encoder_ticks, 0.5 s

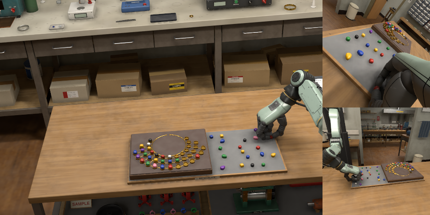R joints 13 31 67 38 -98 -87, 656 -8 11, 0 0 -100, 18 98 0, 0, tips 22 42 127, 25 69 129, 8 52 86, -14 48 76. Torso joints 699. Camera -637 890 1216, 78 -28 -56, -38 -92 -7
2197,2406,2810,2477,930,1058,0,22,42,127,25,69,129,8,52,86,-14,48,76,699

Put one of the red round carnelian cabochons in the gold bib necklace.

2104,2354,2942,2450,998,1284,0,23,50,124,26,61,126,8,52,78,-14,49,71,699
